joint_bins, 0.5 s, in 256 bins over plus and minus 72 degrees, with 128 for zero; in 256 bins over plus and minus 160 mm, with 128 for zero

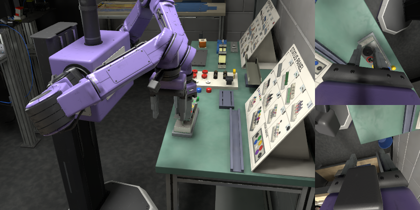R joints 123 64 83 114 -18 -133 7, 420 -259 182, 0 0 -100, 100 6 0, 70. L joints 146 -13 49 87 1 -74 128, 418 -94 91, 0 0 -100, -77 64 0, 36. Torso joints 655. Camera 662 -1039 672, -29 82 -49, 95 31 -4

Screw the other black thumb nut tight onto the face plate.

128 128 128 128 128 128 128 189 113 139 143 128 105 119 67 63 128
